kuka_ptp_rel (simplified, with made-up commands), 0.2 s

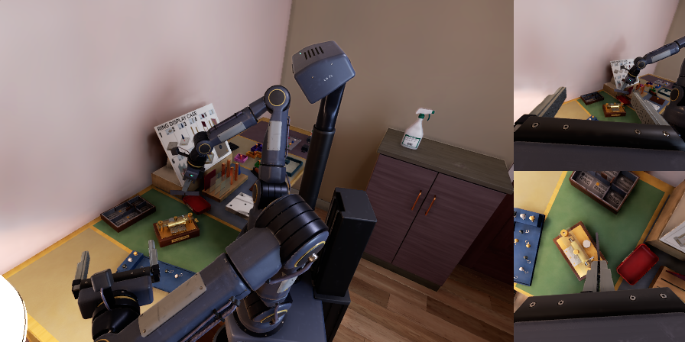R joints 77 13 72 123 -45 39 15, 402 -296 1043, 32 4 -95, 11 -99 0, 2. L joints 26 -2 -15 107 64 97 61, 369 267 1294, 41 -91 -7, -91 -41 0, 110. Torso joints 585. Base. Camera 112 656 1779, 1 -84 -54, -99 -7 10

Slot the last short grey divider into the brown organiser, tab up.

R: PTP_REL {A1 -13.29, A2 6.26, A3 -5.82, A4 -2.58, A5 -10.78, A6 5.31, A7 18.08}
R: GRIP(0.0)
